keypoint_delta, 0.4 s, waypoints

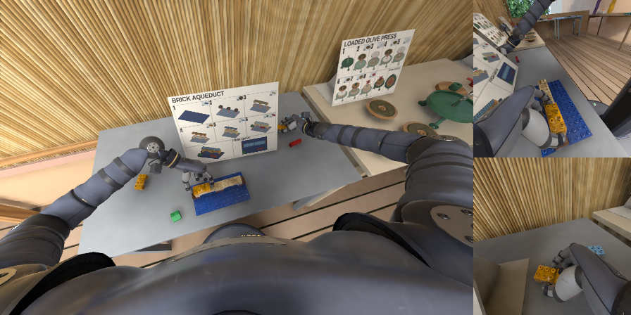R 229 625 542, -68 72 15, 21 0 98, 20, tips 15 22 124, 15 70 125, 6 43 74, -10 40 66, -22 39 59. L -135 578 201, 15 86 -49, -96 0 -30, 44, tips 15 -7 124, 15 -87 125, 7 -45 62, -10 -43 56, -22 -42 51. Base. Head -8 60. Camera 1386, 0 87 50, 100 0 0

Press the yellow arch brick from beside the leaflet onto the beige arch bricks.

R500500500504500518496499482t500504500i500493500m500500500r500500500l500500499 L493479499495500498505500501t500504500i500497500m500501510r500502505l500502506 B500500500 E500500
